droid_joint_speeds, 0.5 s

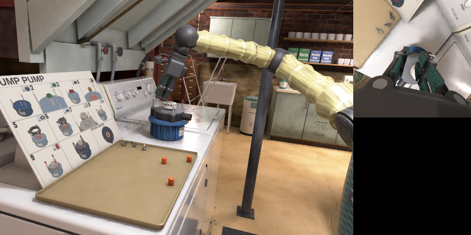R joints 148 70 47 113 92 84 20, 682 -480 198, 34 -15 -93, 24 -94 24, 26. Torso joints 562. Camera 539 472 342, 8 -97 -24, -99 -10 7

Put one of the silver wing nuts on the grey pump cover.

[-0.30, -0.32, 0.06, -0.16, 0.41, -0.05, -1.33, 0.77, 0.000]
